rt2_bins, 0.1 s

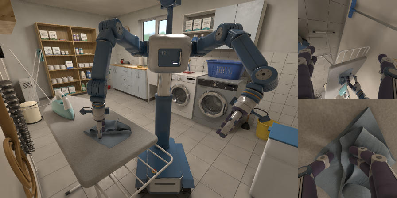R 560 -384 907, -11 -10 -99, -96 -24 13, 31, tips 0 -37 146, 12 12 147, -12 11 147. L 729 128 1012, 21 -57 -79, 75 -43 51, 126, tips 0 75 145, 12 -74 147, -12 -74 147. Camera 1152 -136 1296, -94 -1 -34, -1 100 0

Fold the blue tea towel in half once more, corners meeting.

0 128 128 128 128 128 128 191 128 128 128 128 128 128 128 128 128 128 128 128 128 128 128 0 128 128 128 128 128 128 128 128 128
